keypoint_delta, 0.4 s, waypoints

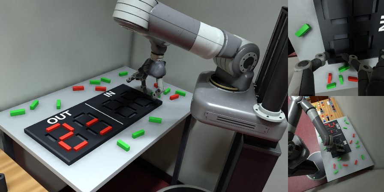R 92 563 1071, -5 100 4, -69 -6 73, 37, tips 0 -32 176, 30 124 157, 0 28 178, -30 125 157. Camera 1439, 5 48 88, 99 -11 0

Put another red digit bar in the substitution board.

R624512592502499494504500507t500500500i500500500m500500500r500500500
